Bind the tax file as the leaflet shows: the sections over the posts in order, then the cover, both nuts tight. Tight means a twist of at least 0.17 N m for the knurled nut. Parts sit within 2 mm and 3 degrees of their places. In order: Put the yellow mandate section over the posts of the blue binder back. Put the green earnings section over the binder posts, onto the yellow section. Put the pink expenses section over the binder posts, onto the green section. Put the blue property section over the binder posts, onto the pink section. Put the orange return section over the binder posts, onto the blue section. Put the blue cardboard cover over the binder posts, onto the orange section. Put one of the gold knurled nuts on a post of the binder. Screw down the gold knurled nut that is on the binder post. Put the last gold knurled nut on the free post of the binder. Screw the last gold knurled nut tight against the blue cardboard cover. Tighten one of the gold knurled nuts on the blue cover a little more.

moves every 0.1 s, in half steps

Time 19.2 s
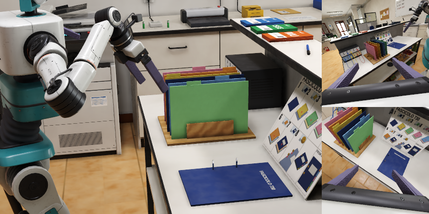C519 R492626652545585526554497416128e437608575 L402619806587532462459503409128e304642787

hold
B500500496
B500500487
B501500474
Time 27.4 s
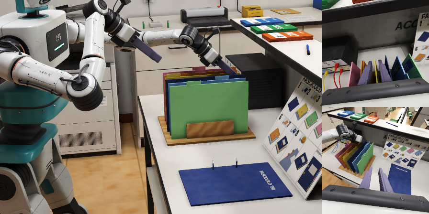C519 R496610677567567532540504408024e447612597 L574653755572569509512500401024e463617789

L500500500
L500500500500500500476
L500500500
hold
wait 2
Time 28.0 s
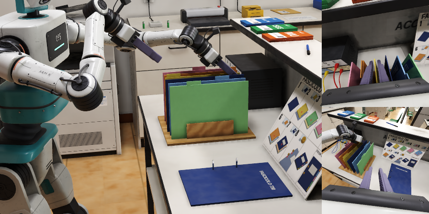C519 R496610677567567532540504408024e447612597 L574653755572569509512500401005e463617789

hold
L500498500
L500490500
L500478500
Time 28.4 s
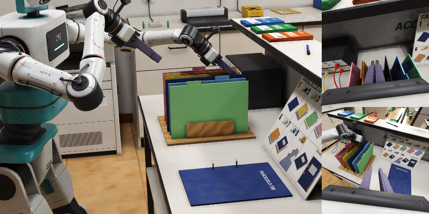C519 R496610677567567532540504408024e447612597 L574651755572569509512500401004e463617789

L500456500
L498434501
L498412501
L498400501
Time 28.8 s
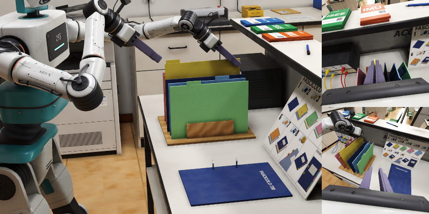C519 R496610677567567532540504408024e447612597 L574635755572569509512500401004e464611789

L500394500
L499392498
L497392499
L497392499498500501500
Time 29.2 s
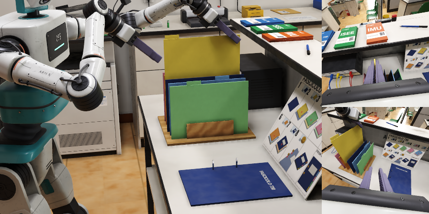C519 R496610677567567532540504408024e447612597 L573612755572569509512500401004e467600786

L500392500
L501396496
L503416482493500498500
L506440462487500498500
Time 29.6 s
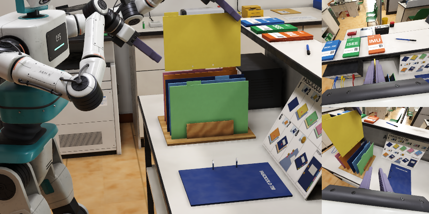C519 R496610677567567532540504408024e447612597 L574591752572569506512496401004e470587779

L511474437479500499500
R500500500 L515502417472500497500
L512526410472498497500
L507540411477496501500
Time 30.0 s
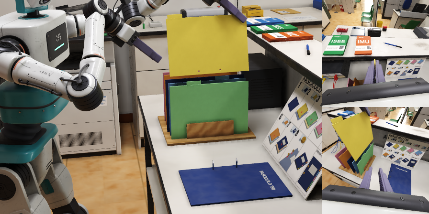C519 R496610677567567532540504408024e447611597 L577593734574567493513476404004e472587772

L495556422491494505500
L484570434503490508500
L476582445510486511500
L470588453518484515500
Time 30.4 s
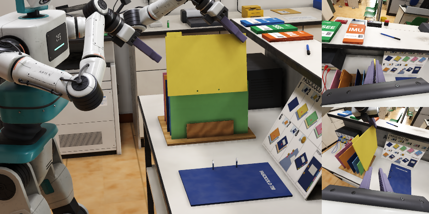C519 R496610677567567532540504408024e447611597 L573610720570571502523480405004e474593764

L468590454520484517500
L466588454520484517500
L467582458518484515500e498508431
L474568464515486512500e496500436
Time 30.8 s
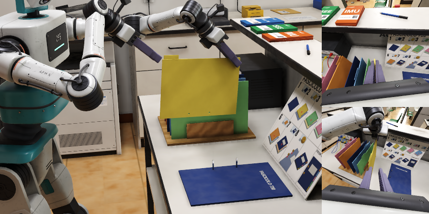C519 R496610677567567532540504408024e447612597 L567629711561576522536498407004e474596749

L481548475511490509500
L486530484507494508500
L491514492
hold
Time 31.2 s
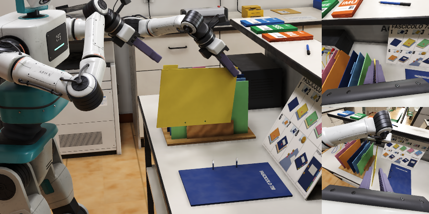C519 R496610677567567532540504408024e447611597 L564634708557577528540504408004e473597741

hold
hold
hold
R505506503
R513514506
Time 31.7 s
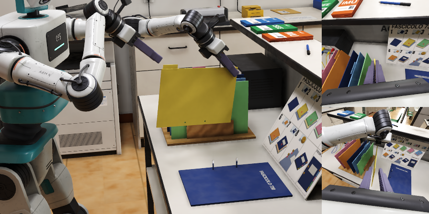C519 R497611678567567532540504408024e447612597 L564634708557577528540504408004e473597741

R525526513 L500500500
R537536517
R547544522
R550548524
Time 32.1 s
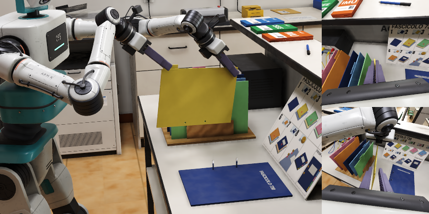C519 R506619682567567532540504408024e447616599 L564634708557577528540504408004e473597741

R545546521
R537538517
R525524511
R513512506
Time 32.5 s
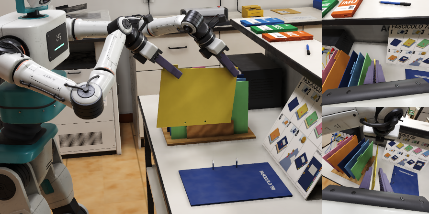C519 R513627685567567532540504408024e447620602 L564634708557577528540504408004e473597741

hold
hold
R500500500502500499476
hold
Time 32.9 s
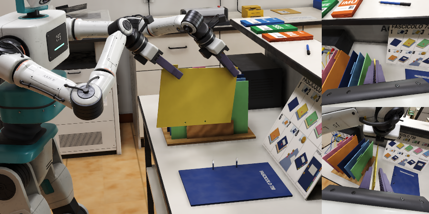C519 R513627685567567532540504408024e447620602 L564634708557577528540503408004e473597741

hold
hold
hold
hold
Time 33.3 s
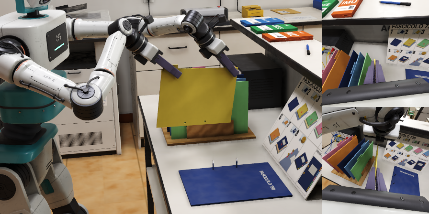C519 R513627685567567532540504408004e447620602 L564634708557577528540504408004e473597741

L500500500499500498520
hold
L500500500500500500500
hold
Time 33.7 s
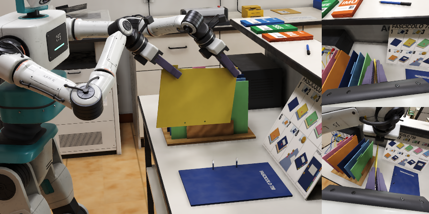C519 R513627685567567532540504408004e447620602 L564634708557577528540504408020e473597741

R500498500500500500500
hold
L498498501
L495490497
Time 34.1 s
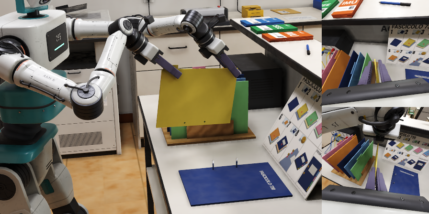C519 R513627685567567532540504408004e447620603 L564634708557577528540504408024e473597741

L490476495
Re499500498 L482456491e501468508
L477438493499502498500
L476430510503506495500
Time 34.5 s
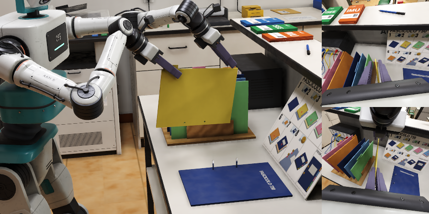C519 R513627685567567532540504408004e447620602 L560623706559576527538503408024e474591743

R501500497 L480434530503512491500
R505504490504500501500 L491454549502518487500
R510512478511502503500 L499480559502524487500
R517524461520504504500 L502510550501530491500
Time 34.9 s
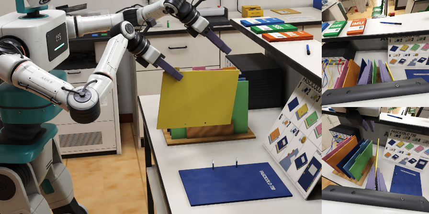C519 R515629682566566536539511409004e445622600 L558615717570569518524502403024e474591762

R524536446527506506500 L502534533500534494500
R529542434532508508500 L499552517499536498500
R531544429533508510500 L498562507498538501500
R533544426533508510500 L497562505499536503500
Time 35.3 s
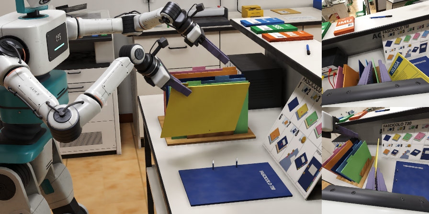C519 R521639667563561549533536413004e432631589 L558627721573568498496501400024e469600781

R533544426535510510500 L497558505499532503500
R531546427534510508500 L499546503498526501500
R528546425534510508500 L498532501498518501500
R523546423534510508500 L498516501498510501500
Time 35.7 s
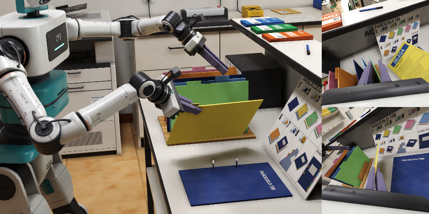C519 R528649651562550560524561424004e421637583 L558636721571569485479500402024e465605789

R517548423534512508500 L498506501
R510550423533514506500
R509550424533514506500 L500500500
R508552422533514506500
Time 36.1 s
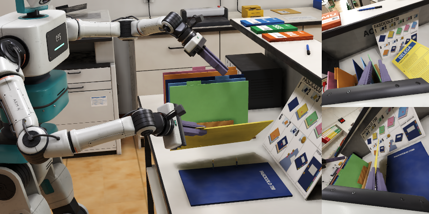C519 R530660633566536566515580442004e412644582 L557636721571569484478500402024e465606790

R508552422535514505500
R505552420535514505500
R506550422533512506500
R508546428531512505500
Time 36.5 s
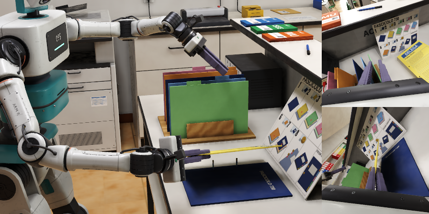C519 R532672616571521568506593464004e411649587 L557636721571569484478500402024e465606790

R508540436528512503500
R505530452520510504500
R503518470513506502500
R501508485
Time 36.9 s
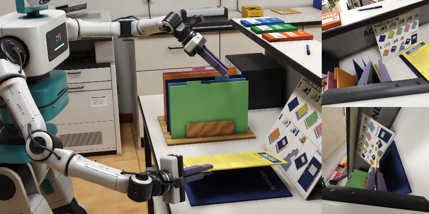C519 R533678606574514566503597477004e416649591 L557636721571569484478500402024e465606790

hold
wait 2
R500498500502500499500
hold
hold
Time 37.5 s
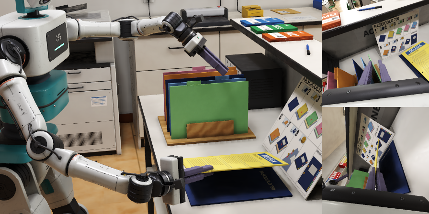C519 R533678606574514566502597477004e416649591 L558636721571569484478500402024e465606790

hold
hold
hold
R501496502
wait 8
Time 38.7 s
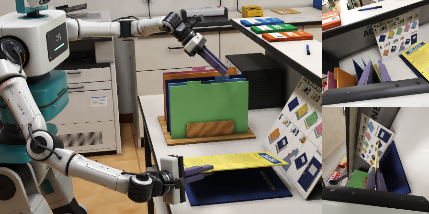C519 R533678606574514566502597477004e416649591 L558636721571569484478500402024e465606790

L504500501500496500500
R500500500 L509500503500492500500
R500504500 L519500506500484500500
R499506503 L526500508502474499500
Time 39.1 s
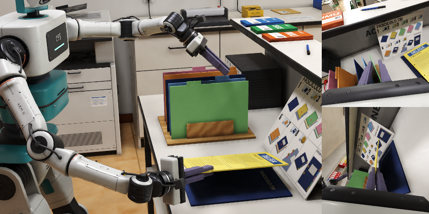C519 R533679606574514566502597477004e417649591 L560636722572569489485500401024e466606787

R501508502 L533504510502468499500
R501510502501502497500 L535506510500468500500
R501508502 L535516510500474500500
R498508501 L532526508500482500500
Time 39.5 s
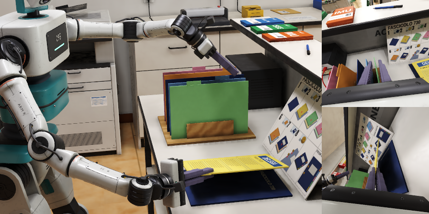C519 R533681607575514565503597477004e417650592 L567638724572569505507500400024e470605776

R500508500 L532538508500490500500
R500508500 L533546506
R500504500 L530548503
R500502500 L524542503
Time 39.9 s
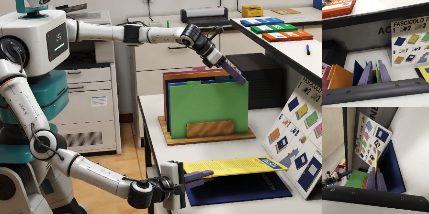C519 R533683607575513565503597477004e418649593 L575648725571569509512500401024e472608770

L518530503
R500498500502500499500 L511520503
L504510501
R498498501 L502502499500498500500
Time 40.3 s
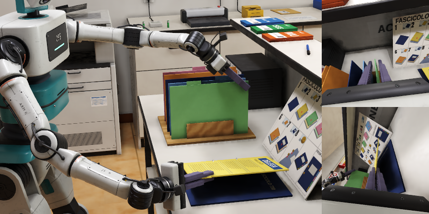C519 R533683607575513565502597477004e419649593 L578653726572569509512500401024e472610768

hold
hold
hold
L498500501500500500476
hold
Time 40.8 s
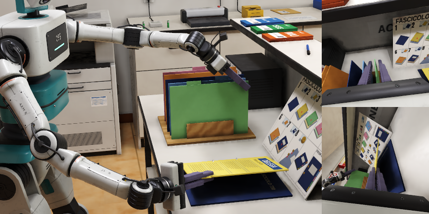C519 R533683607575513565502597477004e418649593 L578653726572569509513500401024e472610768

L500500500
hold
hold
hold
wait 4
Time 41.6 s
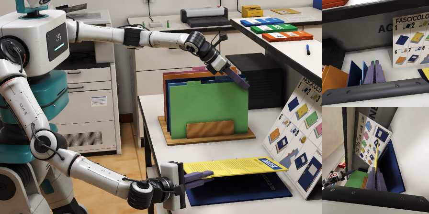C519 R533683607575513565502597477004e418649593 L578653726572569509512500401004e472610768

R500498500501500497540 L500490500
R500498500501500497540 L500478500
R500496500502500499540 L498454501500500500500
R498496501502500499540 L496432499
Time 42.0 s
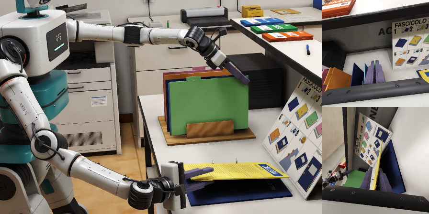C519 R533683607575513565503597478034e419649593 L578646726572568509512500401004e472608768

R497500499502500499540 L496414499
R497500499500500500540 L492408496499498503500
R499500498499500498540 L489424487499492503500
R497500492499500498540 L486448475496486501500
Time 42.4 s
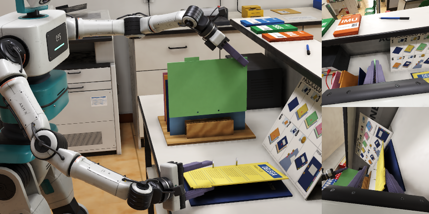C519 R533683606575512565503597478074e419649593 L576628723571569511516499401004e473599766

R499498479500500500538 L479484461497478505500
R499496465 L469512449499474509500
R496492451 L460528444500474513500
R493484447501502502500 L460530448502478514500
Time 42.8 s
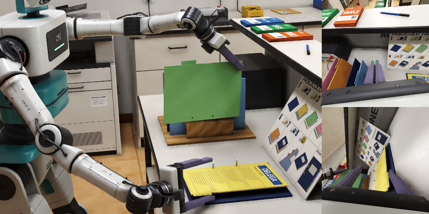C519 R532681598575513565503597478101e423644591 L569631712563574523535500406004e474597752

R491474465497504505500 L467522464502486512500
R489470487496506506500 L479512482501494508500
R485468501496508508460e435530481 L486508490500496506500
R485464511497510509460e429522477 L491506490500498506500
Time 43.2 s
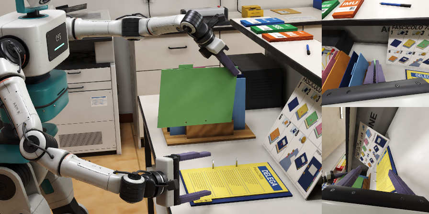C519 R530674595577519561496597475101e413647586 L564634708558577528540503408004e474596742

R480462521496512512460e424510466 L496502495
R475458533494512513500e426494461
R475454538492512515460e437476455
R472452543493514517460e446446440
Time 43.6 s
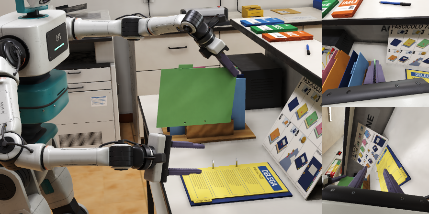C519 R525665602580531551482594470061e397645577 L564634708557577528540504408004e473595741

R469450546493516517463
R466448551491514518500
R466446556489512516500
R468448557485506511500
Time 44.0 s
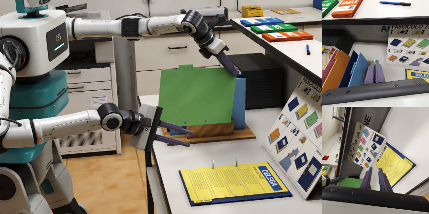C519 R517654613580545539468588464024e391628565 L564634708557577528540504408004e473596741

R473450557481498506500
R476454556477488499500
R480458559473482494500
R482460561470478493500
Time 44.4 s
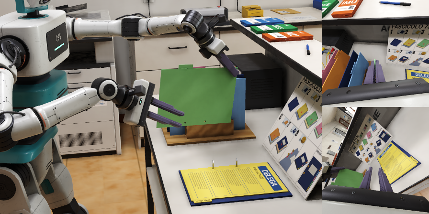C519 R512644626577551537473579445024e395625564 L564634708557577528540504408004e473596741

R481460559470476493500
R481460559470478493500
R482462561472478492500
R484460560472478492500
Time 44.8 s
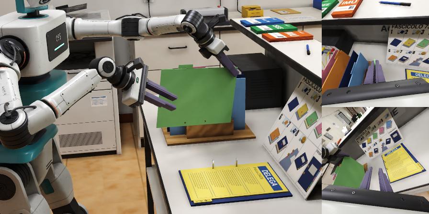C519 R508635639574555538489566425024e404625567 L564634708557577528540504408004e473596741

R481460559470478493500
R481460559470476493500
R481460559470476493500
R481462559472478492500
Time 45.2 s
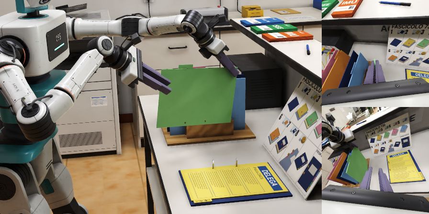C519 R504626653571560537507547412024e417622572 L564634708557577528540504408004e473596741

R481462559472478492500
R481460559470478493500
R483460558470478493500
R483460558472478492500
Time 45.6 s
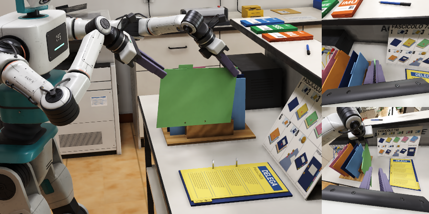C519 R500618666569564535524525406024e432615580 L564634708557577528540504408004e473596741

R481462557472478492500e552440536
R483466550475480494500e546440537
R488470542479484494500e537454536
R491480530486488496500
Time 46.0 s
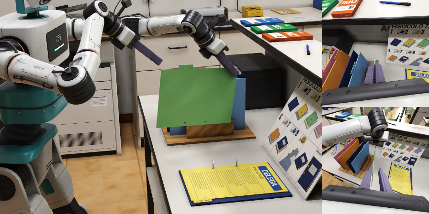C519 R497611676568566532538506408024e443604589 L564634708557577528540504408004e473596741

R495488516493494498500
R496496508496496499500
R499498503498498501500
R500500500
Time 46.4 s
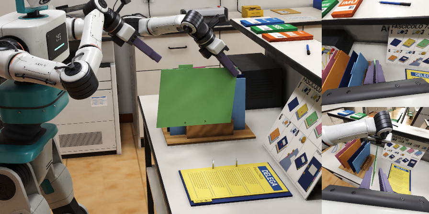C519 R496610677567567531540503408024e444601591 L564634708557577528540504408004e473596741

hold
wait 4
R499502498
hold
hold
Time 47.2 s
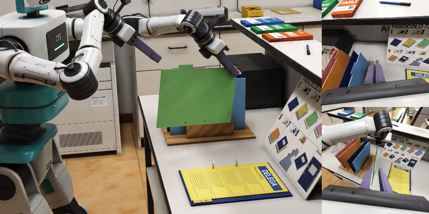C519 R496610677567567532540503408024e444601591 L564634708557577528540504408004e473596741

hold
R505506503
R513514506
R525526513
R537536517
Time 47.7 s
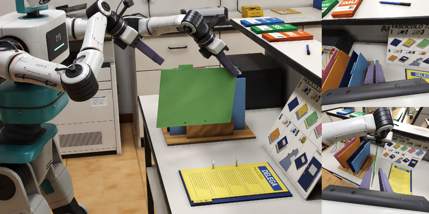C519 R499613679567567532540503408024e445603592 L564634708557577528540504408004e473596741

R545546521502500499500
R550550524
R545546521
R535536518
